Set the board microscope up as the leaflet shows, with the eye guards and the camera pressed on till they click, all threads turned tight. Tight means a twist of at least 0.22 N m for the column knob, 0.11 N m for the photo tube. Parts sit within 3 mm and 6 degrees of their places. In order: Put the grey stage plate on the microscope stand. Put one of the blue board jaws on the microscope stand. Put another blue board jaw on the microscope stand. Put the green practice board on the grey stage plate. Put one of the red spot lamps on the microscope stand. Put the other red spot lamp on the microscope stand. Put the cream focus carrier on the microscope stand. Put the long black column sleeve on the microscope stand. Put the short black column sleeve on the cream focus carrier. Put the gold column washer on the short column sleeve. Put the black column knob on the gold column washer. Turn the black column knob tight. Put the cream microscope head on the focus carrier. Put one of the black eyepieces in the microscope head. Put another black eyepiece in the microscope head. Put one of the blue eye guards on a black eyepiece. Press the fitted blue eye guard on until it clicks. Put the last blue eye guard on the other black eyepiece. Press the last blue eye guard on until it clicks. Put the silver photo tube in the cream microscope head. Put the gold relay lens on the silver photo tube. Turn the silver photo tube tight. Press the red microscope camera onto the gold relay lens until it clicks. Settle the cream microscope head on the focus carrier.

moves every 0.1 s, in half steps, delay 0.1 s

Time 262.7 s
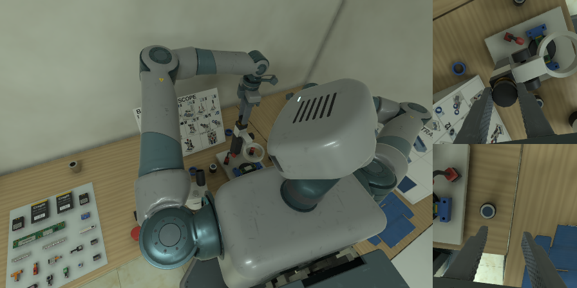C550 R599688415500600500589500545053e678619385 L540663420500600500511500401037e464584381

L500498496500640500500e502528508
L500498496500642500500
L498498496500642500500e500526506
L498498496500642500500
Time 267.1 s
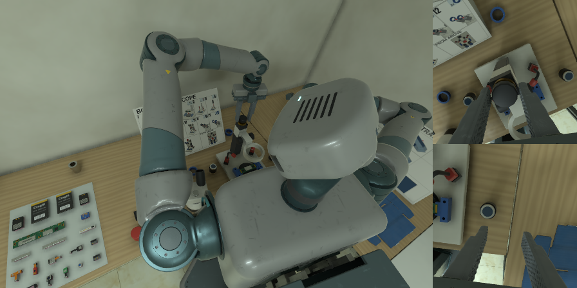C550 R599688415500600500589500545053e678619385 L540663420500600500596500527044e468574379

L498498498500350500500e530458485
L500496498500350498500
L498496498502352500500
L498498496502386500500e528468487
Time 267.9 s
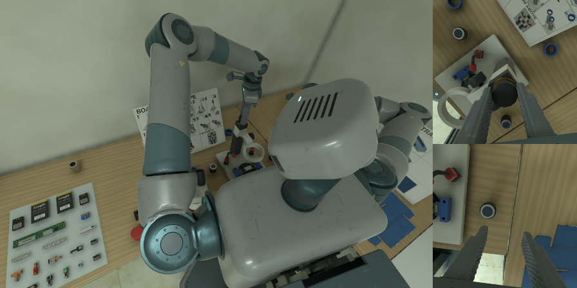C550 R599688415500600500589500545053e678619385 L540663420500600500501500600037e476562374

L498498496500502500494
L498498496500536500500
L498498496500584500500e482532515
L498498496500624500500
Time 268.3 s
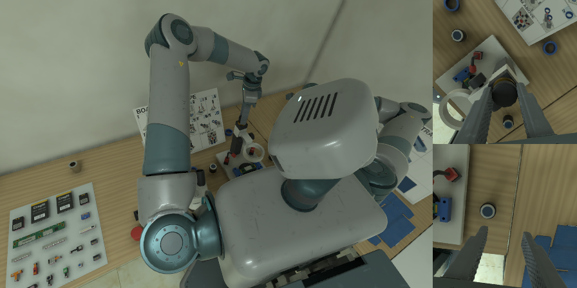C550 R599688415500600500589500545053e678619385 L540663420500600500511500599037e476562374

L498498496500642500500e473548519
L498498496500648500500
L498498496500650500500e479550519
L498498496498650500500
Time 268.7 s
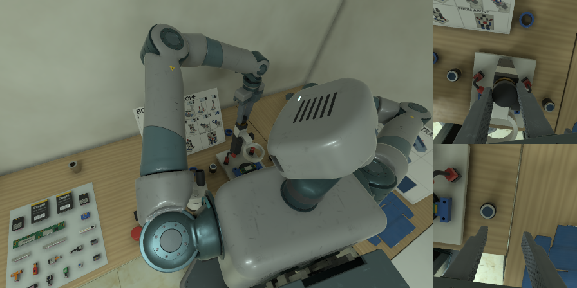C550 R599688415500600500589500545053e678619385 L540663420500600501580500560037e471569377

L498498496500650500500e484544514
L498498496500650500500
L498498496500650500500e490542512
L498498496500650500500
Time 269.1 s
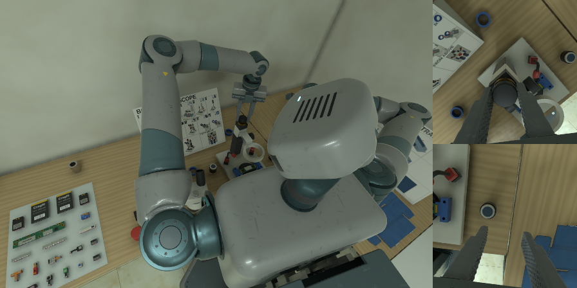C550 R599688415500600500589500545053e678619385 L540663420500600500594500466037e466578380

L500498496500648500500e494536510
L500498496500646502500
L500498496500644502500
L500498496500644500500e500534510
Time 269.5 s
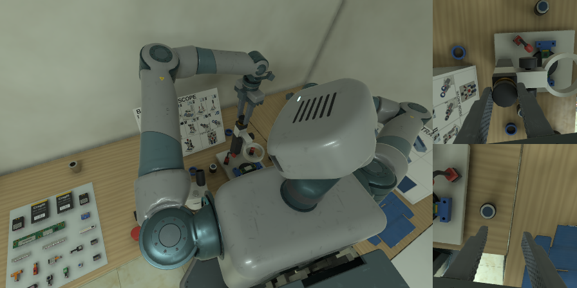C550 R599688415500600500589500545053e678619385 L540663420500600500544500410037e465582381

L500498496500642500500
L500498496500642500500
L500498496500644500500e498528506
L500498496500644500500
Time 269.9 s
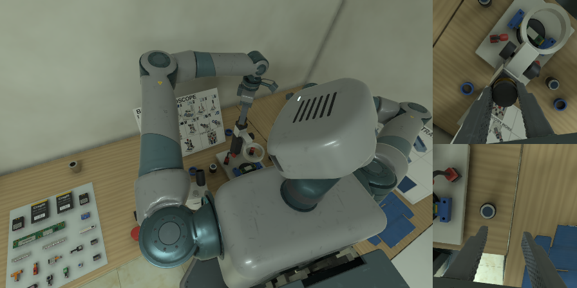C550 R599688415500600500589500545053e678619385 L540663420500600500453500412037e464589382

L500498496500644500500e500522504
L500498496500644500500
L500498496500644500500
L500498496500644500500e500522504
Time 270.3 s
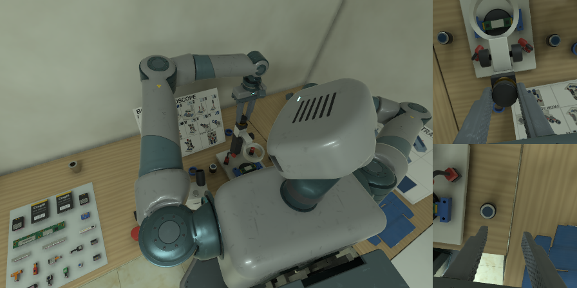C550 R599688415500600500589500545053e678619385 L540663420500600500406500466037e463591383

L498498496500644500500
L498498496500644500500
L498498496500642500500e504516504
L498498496500638500500
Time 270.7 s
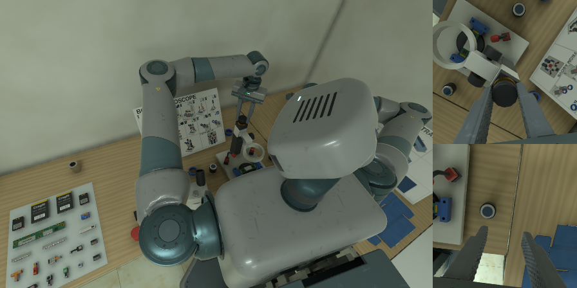C550 R599688415500600500589500545053e678619385 L540663420500600500412500548037e463595383

L498498496500600500500
L498498496500556500500
hold
hold
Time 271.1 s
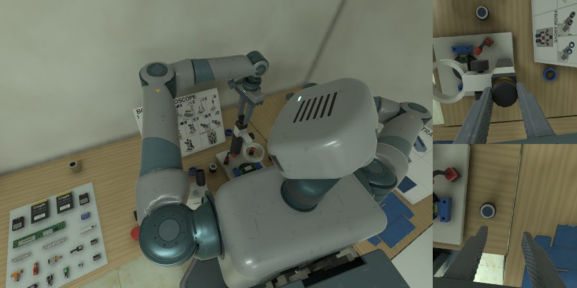C550 R599688415500600500589500545053e678619385 L540663420500600500450500587037e462597384

hold
hold
L498498496500500500510
L498498496500500500507
hold
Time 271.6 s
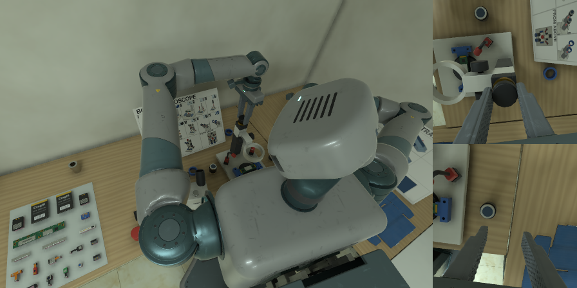C550 R599688415500600500589500545053e678619385 L540663420500600500451500587047e462597384

hold
L500498498500478500500
L500498496500434500500
L500498496500392500500e506488500
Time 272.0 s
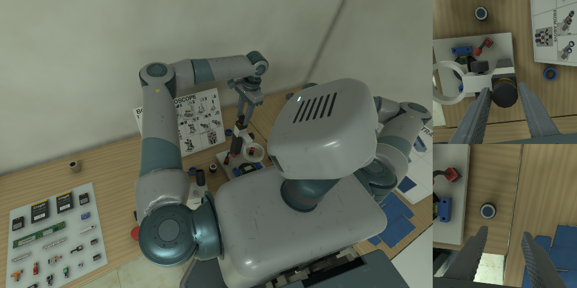C550 R599688415500600500589500545053e678619385 L540663420500600500449500586044e462597384

L498498496500368500500
L498498498500360500500
L498498498500358500500e506482498
L498498498500358500500
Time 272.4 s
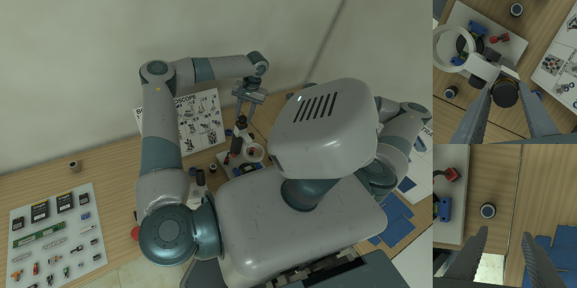C550 R599688415500600500589500545053e678619385 L540663420500600500406500534044e463595383

L498498496500358500500
L498496496502356500500e506480498
L498496496500356500500
L498498498500356500500e510476498
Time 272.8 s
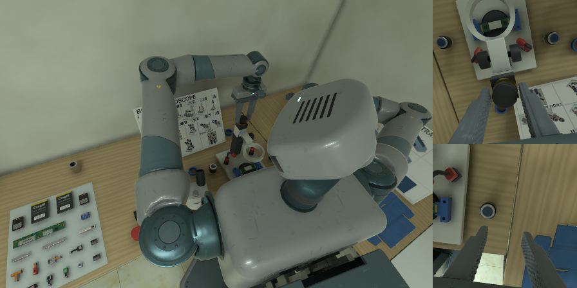C550 R599688415500600500589500545053e678619385 L540663420500600500418500443044e463590383

L500498498500358500500
L500498498500358500500
L500498496500358500500e510476496
L498498496500356500500
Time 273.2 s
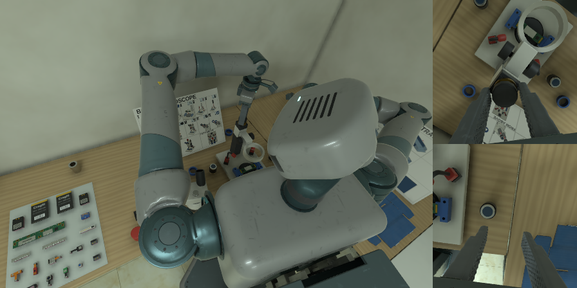C550 R599688415500600500589500545053e678619385 L540663420500600500477500403044e464587382

L498496496500356500500
L498498496500356500500e510472494
L498498498500356500500
L498498498500354500500e516468494
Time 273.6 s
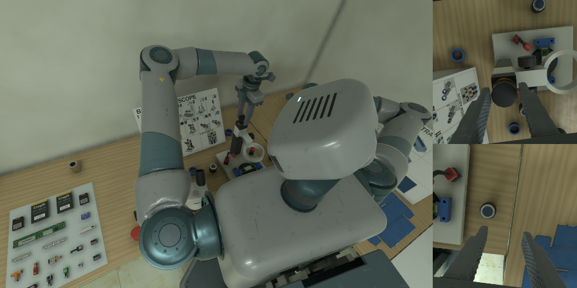C550 R599688415500600500589500545053e678619385 L540663419500600500558500418044e465583381

L500498498500352500500
L500498498500350500500e518466491
L498498496500350500500
L498496496502350500500e522462489
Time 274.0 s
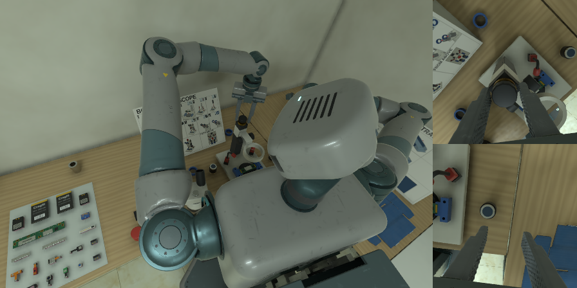C550 R599688415500600500589500545053e678619385 L540664420500600500600500491044e467577380

L498496496502350500500
L498498496500350500500e528460487
L498498498500350498500
L498498498500350498500e534456483
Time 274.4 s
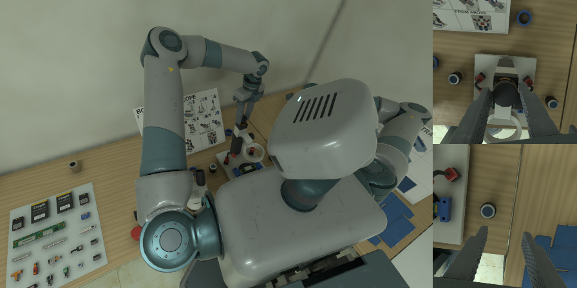C550 R599688415500600500589500545053e678619385 L540663419500600500561500579044e472567377

L498498498502380500500
L500496496500428500488
L500496496500470500500
hold
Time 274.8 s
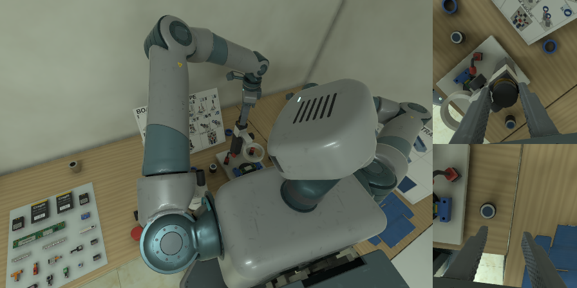C550 R599688415500600500589500545053e678619385 L540663420500600500505500600037e475563375

L498498496
L498498496500500500493
L498498496500532500504
L498498496500578500500
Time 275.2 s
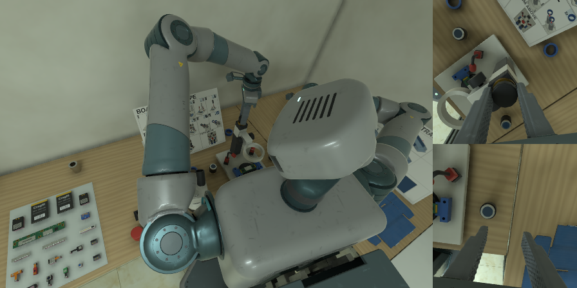C550 R599688415500600500589500545053e678619385 L540663420500600500501500600037e475562374

L498498496500620500500e475544519
L498498496500642500500
L500498496500650500500e477550519
L500498496500650500500
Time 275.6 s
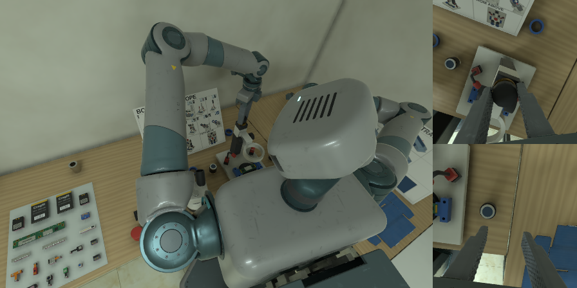C550 R599688415500600500589500545053e678619385 L540663420500600500564500577037e472568377

L500498496498650500500e482548517
L500498496498650500500
L498498496498650500500e488544514
L498498496500650500500
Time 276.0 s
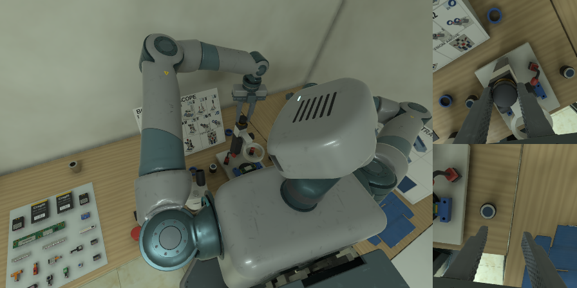C550 R599688415500600500589500545053e678619385 L540663420500600501600500499037e467575379

L498498496500648500500e494540512
L498498496500646500500
L498498496500646500500e498534510
L498498496500644500500
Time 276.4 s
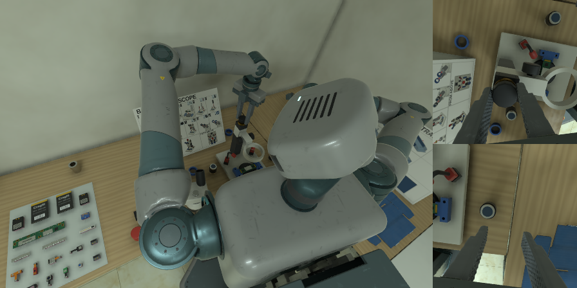C550 R599688415500600500589500545053e678619385 L540664420500600500555500417037e464583381

L500498496500644500500
L500498496500644500500e500532508
L498498496500644500500
L498498496500642500500e502524506
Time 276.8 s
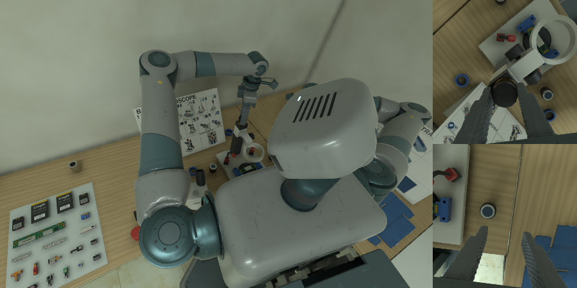C550 R599688415500600500589500545053e678619385 L540664420500600500474500403037e464588382

L498498496500642500500
L498498496500642500500e504522506
L498498496500644500500
L498498496500644500500
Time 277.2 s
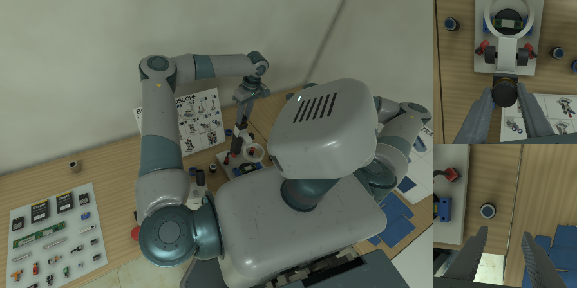C550 R599688415500600500589500545053e678619385 L540664420500600500416500445037e463591383

L498498496500644500500e502522504
L498498496500644500500
L498498496500644500500
L498498496500642500500e504516504
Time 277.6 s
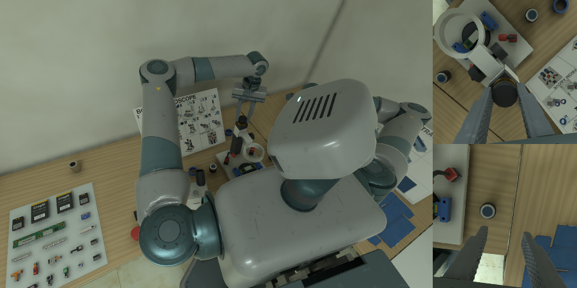C550 R599688415500600500589500545053e678619385 L540664420500600500404500527037e463594383

L498498496500640500500
L498498496500606500500
L498498496500560500500
hold
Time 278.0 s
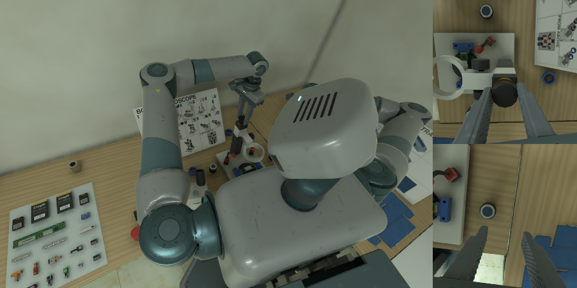C550 R599688415500600500589500545053e678619385 L540664420500600500446500584037e463597384

hold
hold
hold
L498498496500500500510
L498498496500500500507
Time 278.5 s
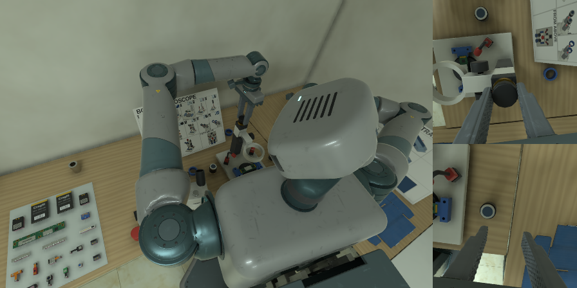C550 R599688415500600500589500545053e678619385 L540664420500600500451500587047e463598384

hold
hold
L500498498500482500500
L500498498500440500500e506492500
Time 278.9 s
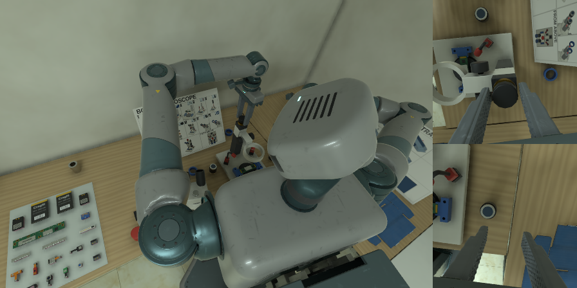C550 R599688415500600500589500545053e678619385 L540664420500600500450500587044e463598384

L500498496502398500500
L498498496502370500500
L498498496502360500500e506486500
L498496498500356500500
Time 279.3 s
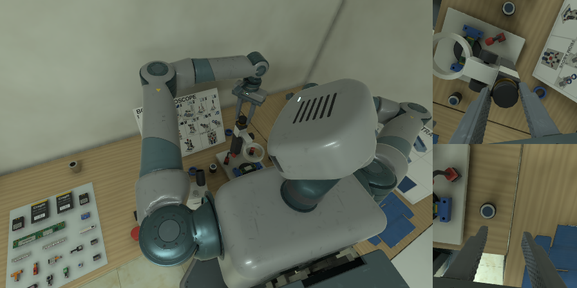C550 R599688415500600500589500545053e678619385 L540664419500600500407500536044e463595383

L498496498500356500500e506480498
L500498498500356500500
L498498496500358500500
L498498496502358500500e502480496
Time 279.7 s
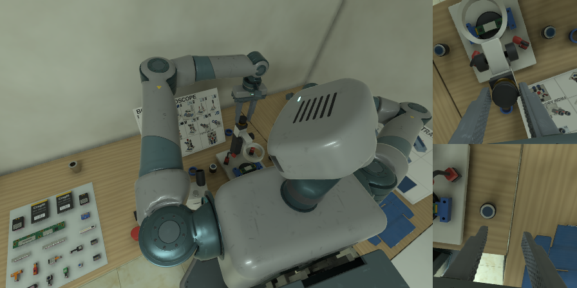C550 R599688415500600500589500545053e678619385 L540664420500600500407500463044e463593383

L498498496502358500500
L498498498500356500500e508474496
L500498498500356500500
L500498498500356500500
